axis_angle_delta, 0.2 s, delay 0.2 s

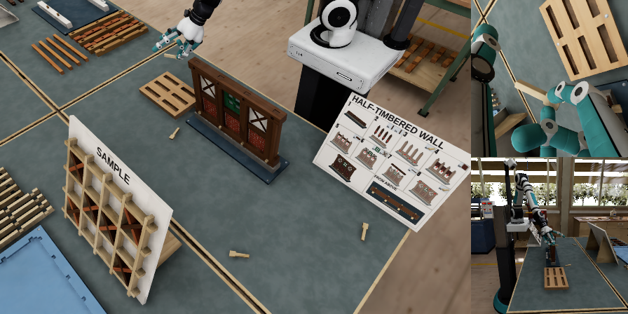R 415 -428 264, 46 -30 -84, -1 94 -35, 69, tips 0 -94 145, 11 -6 144, -13 -16 94, -9 9 144, -103 -34 136. Base. Camera 1017 441 1007, -43 -41 -81, -68 73 -1

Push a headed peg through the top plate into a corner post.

position: -6.8 8.2 2.9; rotation: 0.01 0.24 0.97 30.2; gripper: 5.4; thumb: 0.0 0.0 0.0; index: -0.9 0.6 -0.6; middle: 0.0 0.0 0.0; ring: 0.8 -0.7 -0.6; little: 0.0 0.0 0.0
base: 0.0 0.0 0.0
